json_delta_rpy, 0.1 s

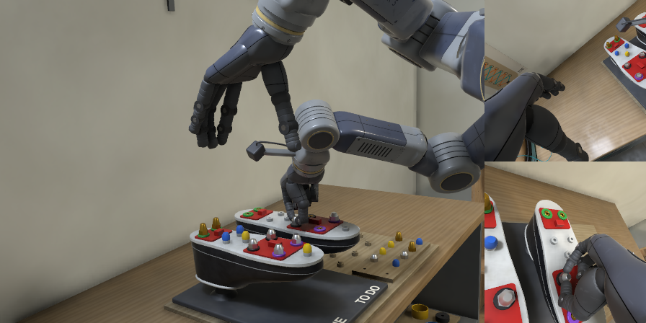R 550 -41 152, 0 0 -100, 75 -66 0, 4, tips 12 32 108, 18 59 109, 7 45 62, -10 43 56, -22 42 51. L 393 266 380, 0 0 -100, -100 0 0, 96, tips 15 12 123, 21 -106 124, 4 -106 125, -13 -107 122, -28 -104 102. Base. Camera 3 747 482, 64 -74 -20, -77 -64 -6

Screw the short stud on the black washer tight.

{"right": {"grip": 0.08, "thumb": {"thumb_x": -0.1, "thumb_y": -1.6, "thumb_z": 0.5}, "index": {"index_x": -0.1, "index_y": 1.1, "index_z": 0.1}}}
